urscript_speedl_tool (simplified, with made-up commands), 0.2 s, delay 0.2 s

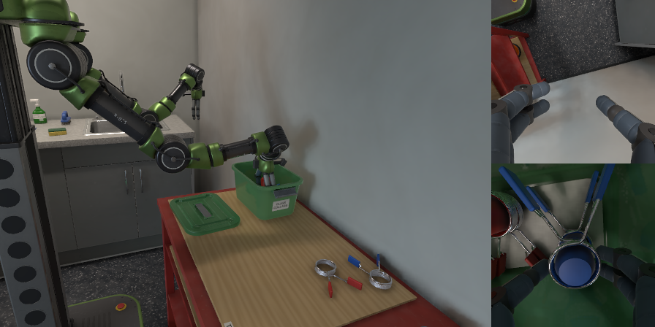R 84 504 1108, 0 100 0, 40 0 -92, 51, tips 0 -33 144, 12 34 146, -12 35 146. L -249 338 1705, 0 100 -1, -3 1 100, 54, tips 0 36 146, 12 -35 147, -12 -35 147. Base. Camera 598, 1 33 94, 100 -3 0

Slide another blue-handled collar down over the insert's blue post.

right: speedl(in_tool([0.001, 0.001, 0.044, 0.00, 0.00, 0.00]), a=5)
right: rq_move(182)
right: set_thumb([0.000, 0.000, 0.000])
right: set_index([0.000, 0.000, 0.000])
right: set_middle([0.000, 0.000, 0.000])
left: speedl(in_tool([0.000, 0.000, 0.000, 0.00, 0.00, 0.00]), a=5)
left: rq_move(146)
left: set_thumb([0.000, 0.000, 0.000])
left: set_index([0.000, 0.000, 0.000])
left: set_middle([0.000, 0.000, 0.000])
set_base([0.000, 0.000, 0.00])
